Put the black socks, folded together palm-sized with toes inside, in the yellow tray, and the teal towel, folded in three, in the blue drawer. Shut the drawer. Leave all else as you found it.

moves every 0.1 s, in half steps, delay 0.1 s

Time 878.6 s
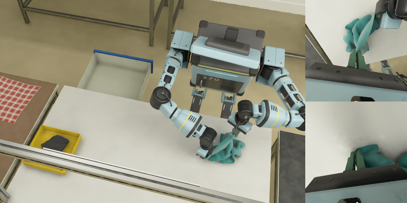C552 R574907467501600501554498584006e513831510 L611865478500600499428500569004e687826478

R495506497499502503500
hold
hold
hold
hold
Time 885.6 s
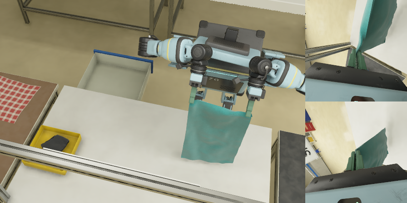C552 R545783465485579441518561577002e497772540 L604785451485579440519561577004e679779489

hold
hold
hold
hold
hold
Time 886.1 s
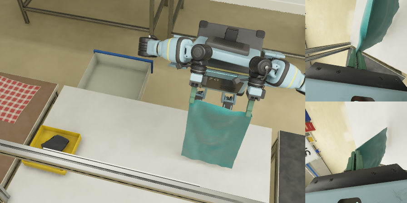C552 R545783465485579441518561577002e497772540 L604785451485579440519561577004e679779489

hold
hold
hold
hold
hold
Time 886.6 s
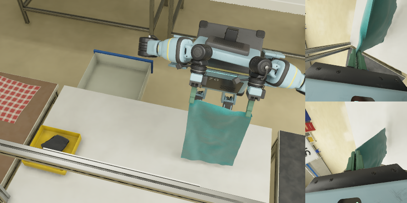C552 R545783465485579441518561577002e497772540 L604785451485579440519561577004e679779489

hold
hold
hold
hold
hold
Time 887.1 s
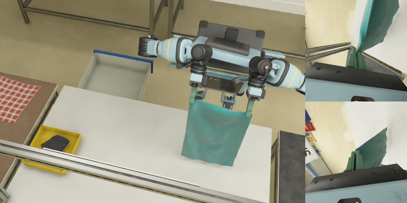C552 R545783465485579441518561577002e497772540 L604785451485579440519561577004e679779489

hold
hold
hold
hold
hold
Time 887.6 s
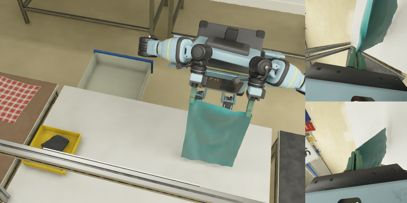C552 R545783465485579441518561577002e497772540 L604785451485579440519561577004e679779489

hold
hold
hold
hold
hold
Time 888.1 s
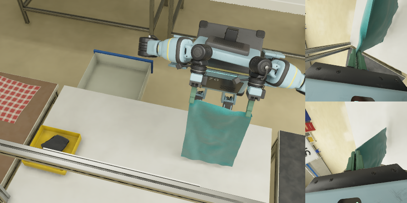C552 R545783465485579441518561577002e497772540 L604785451485579440519561577004e679779489

hold
hold
B497498500
B491495500
B483491500
B476487501
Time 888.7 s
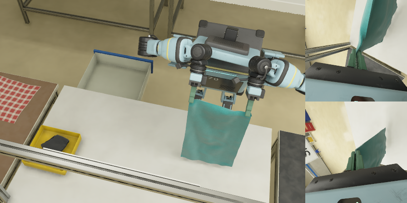C552 R544783467485579441518561577002e497772542 L603785453485579441519561577004e678779491

B471483501
B465479501
B460476501
B455474501
B450472501
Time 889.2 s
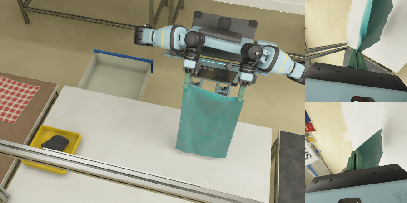C552 R539783488485579441518561577002e492772561 L597785474485579441519561577004e673779510

B447470501
B444468501
B441466501
B440465501
B439465501
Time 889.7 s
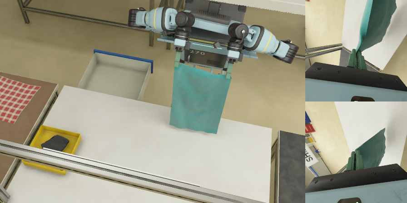C552 R529783522485579441518561577002e482772593 L588785508486579440518561577004e664779543

B438465501
B439465502
B441466502
B443467501
B445469501
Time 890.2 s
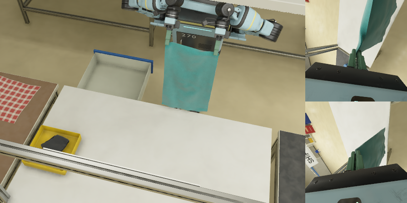C552 R519782559485579440518561577002e472772630 L578785545486579440518562577004e654779581

B449471501
B453473501
B458475501
B463478501
B468482501
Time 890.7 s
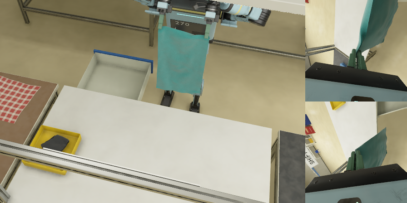C552 R511782588486579440517561577002e463772659 L570785575486579440518562577004e646779611

B474486500
B481489500
B488493500
B494496500
hold
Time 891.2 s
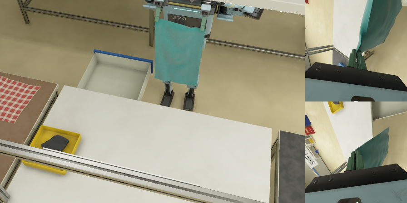C552 R508782600486579440517561577002e459772674 L567785587486579440518562577004e642779626

B500497500
B501493501
B500488501
B499485500
B499482500
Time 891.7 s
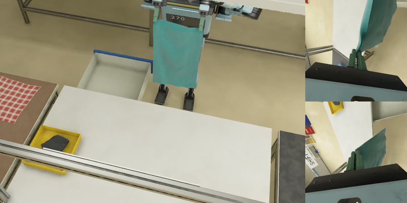C552 R505783600486579440517561577002e456772674 L564785587486579440518561577004e639779627

B500480500
B500477500
B500474500
B500471501
B500469501
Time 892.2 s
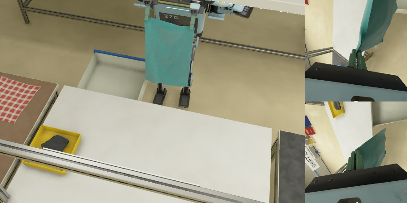C552 R492783603486579440517561577002e445772677 L551785590486579440518561577004e627779630

B500467500
B500466500
B500465500
B500463501
B500462501
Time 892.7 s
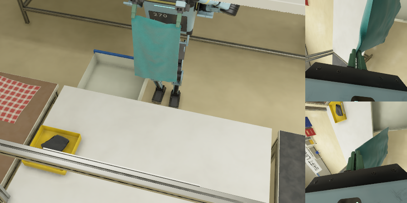C552 R474783608486579440517561577002e427772681 L533785594486579440517561577004e610779634

B500461500
B500461500
B500462501
B500462501
B500462500
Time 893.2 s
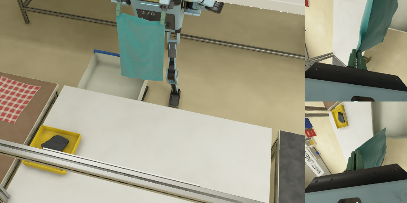C552 R454783612486579440517561577002e407772686 L513785599487579440517561577004e589779639

B500464500
B500465500
B500467501
B500469501
B500471500
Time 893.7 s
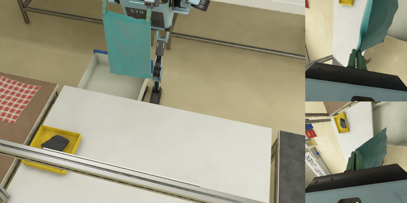C552 R435783617486579440517561577002e387772690 L494785604487579440517561577004e570779643

B500473500
B500475500
B500478501
B500482500
B500485500
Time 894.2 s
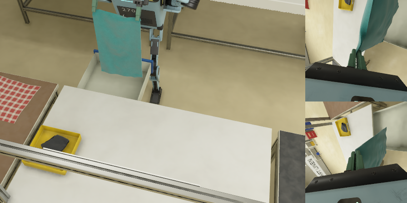C552 R422783620486579440517561577002e373772693 L481785607487579440517561577004e556779647

B500488500
B500492500
B500495500
hold
hold
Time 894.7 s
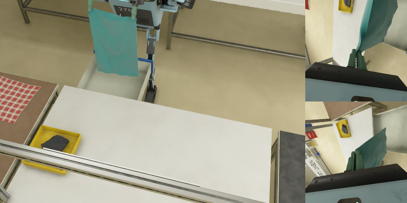C552 R417783621486579440517561577002e368772694 L476785608487579440517561577004e551779648

hold
hold
hold
hold
hold
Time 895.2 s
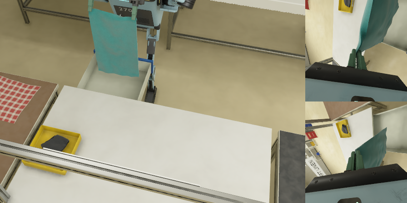C552 R417783621486579440517561577002e368772694 L476785608487579440517561577004e551779648

hold
hold
hold
hold
hold
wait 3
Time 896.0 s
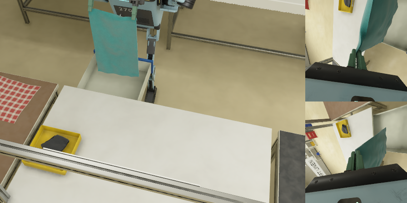C552 R417783621486579440516561577002e368772694 L476785608487579440517561577004e551779648

hold
hold
hold
R489530487502500499500 L491530486502500499500
R479560473504500499500 L480562473504500499500
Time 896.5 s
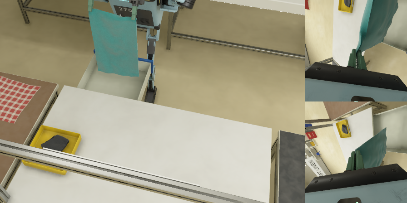C552 R417783620486579440516561577002e368772694 L476785608487579440517561577004e551779648

R468582462506502498500 L472584461506502498500
R466588461506502498500 L469590456506502498500
R466592461506500498500 L469594458506502500500e484540476
R467590463506500498500 L470594459506502500500
R468592466508502497500 L474596465508500497500
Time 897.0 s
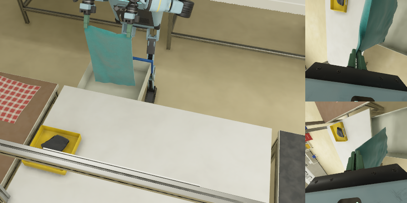C552 R409806610487583445518556581002e361783690 L468809597487583445519556581004e547789641

R474596477511502496500 L479600473511500496500
R489596510520500496500e484534495 L492596509520500496500
R506590549527500493500e482528502 L507590548528500495500
R517576578529500492500e481520506 L519576576529500492500e516526499
R521566590529500492500 L524566591529500492500e523518499
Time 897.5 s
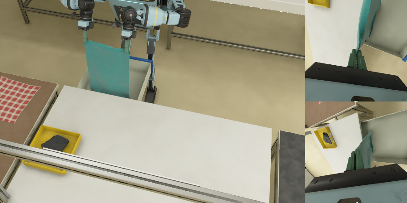C552 R406832613491591461521541589002e356794687 L466835599490591461521541589004e544802636

R523560594527500493500 L525558595527500493500
R524558597527500493500 L526558597527500493500
R524552599527500493500 L526554599527500493500
R524550599525500494500 L525552601525500494500
R524552597525500494500e486516509 L524550599525500494500e512522498
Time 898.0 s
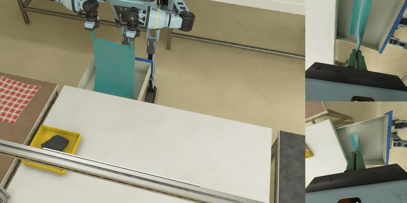C552 R412848640496599483523517596002e350799691 L472851625496598483523517596004e550808636

R523554587523500494500e489516506 L523554587525500494500e510522499
R509564533516500497500e496528493 L509564535518500496500
R493574473508500499500e504538480 L494572475
R484572432502500499500e511538475 L482572432502500499500e494526494
R479566418496500501500e513536475 L481568418496500499500e483538493
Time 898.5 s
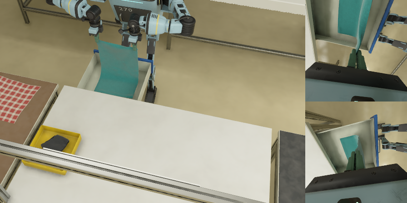C552 R414865648499600498523502597002e348806690 L474868634499600498523503597004e552816635

R477558413494500502500e517532473 L479558412492502501500e475540494
R477560413494500502500e520532472 L477562413492502503500e473536494
R477562411492500501500e524530471 L477562411492500503500
R477562411492500501500e526534470 L479562410492500503500
R477560411492500503500 L479560410492500501500
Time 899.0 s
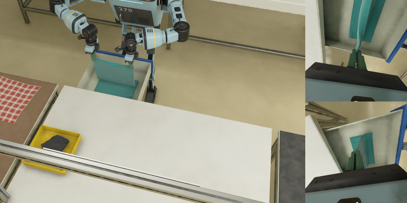C552 R408882625498600493523507597002e353816683 L469885610498600493523508597004e546826633

R477560413492500503500 L479560412492500501500
R478562415492500503500 L478564415492500503500
R481568428492500503500 L482568428492500503500
R495572478 L495570478e482530504
R509574535 L509568533
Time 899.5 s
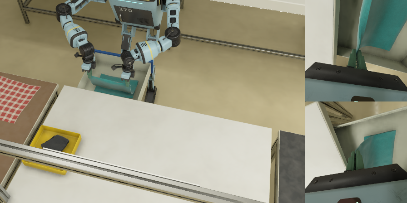C552 R403901604497599488523512596002e363827674 L464904590497599488523513597004e533836633

R516570568 L518564566
R517566578 L519560578
R518566580 L520560580
R520568580e482524521 L520560580e528526510
R521568582e485526518 L521560582
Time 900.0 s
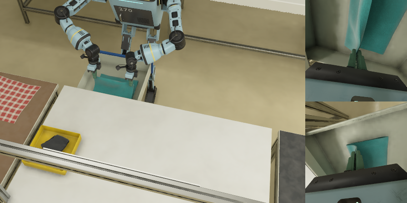C552 R408920623496599487523514596002e358835679 L468921609497599486523514596004e541844635

R520564580e487530519 L517558578
R517556570500498500500e490532516 L516550566
R513540551e496524512 L513536551
R508524529500500500500e498514507 L508522529
R503506508 L503506508
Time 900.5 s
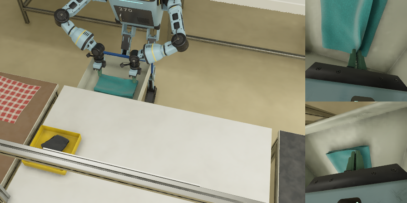C552 R412934641497599487523514596002e355843683 L473934626497599486523514596004e546852638

hold
hold
hold
R499506515500500500510 L507504515500500500510
R499514530500500500524 L514510531500500500523
R501510534 L515508533
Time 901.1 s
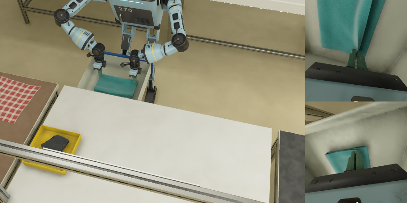C552 R412935643497599487523514596002e355844684 L473935628497599487523514596013e547852638

R503496528500500500520 L511496528500500500510
R502468527 L511468526
R504438526 L510440524
R506412523e477450508 L508414523
R506404523e479444507 L506404525500500500503e517450488
